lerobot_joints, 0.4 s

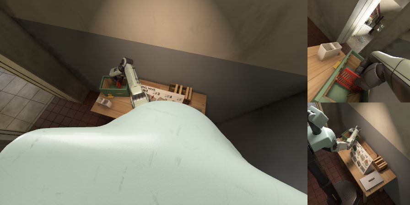R joints -34 36 57 38 -74 -72, 556 480 177, 4 10 -99, -18 98 9, 0, tips 19 46 149, 31 65 150, 8 66 150, -14 51 69. Torso joints 809. Base. Camera 87 15 966, 39 10 -91, 25 -97 0
{"j1.pos": -33.8, "j2.pos": 36.0, "j3.pos": 56.6, "j4.pos": 38.4, "j5.pos": -74.3, "j6.pos": -72.2, "grip.pos": 0, "thumb_x.pos": 19.2, "thumb_y.pos": 46.3, "thumb_z.pos": 148.6, "index_x.pos": 30.9, "index_y.pos": 64.9, "index_z.pos": 150.4, "middle_x.pos": 8.3, "middle_y.pos": 66.4, "middle_z.pos": 149.7, "ring_x.pos": -13.8, "ring_y.pos": 50.8, "ring_z.pos": 68.6, "t1.pos": 809.1, "forward.pos": 0.0, "left.pos": 0.0, "turn_left.pos": 0.0}

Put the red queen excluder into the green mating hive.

{"j1.pos": -33.7, "j2.pos": 37.2, "j3.pos": 47.0, "j4.pos": 40.2, "j5.pos": -67.7, "j6.pos": -77.9, "grip.pos": 0, "thumb_x.pos": 20.2, "thumb_y.pos": 53.4, "thumb_z.pos": 146.6, "index_x.pos": 30.1, "index_y.pos": 61.8, "index_z.pos": 149.3, "middle_x.pos": 7.8, "middle_y.pos": 63.2, "middle_z.pos": 147.8, "ring_x.pos": -13.8, "ring_y.pos": 50.1, "ring_z.pos": 69.0, "t1.pos": 809.1, "forward.pos": 0.0, "left.pos": 0.0, "turn_left.pos": 0.0}
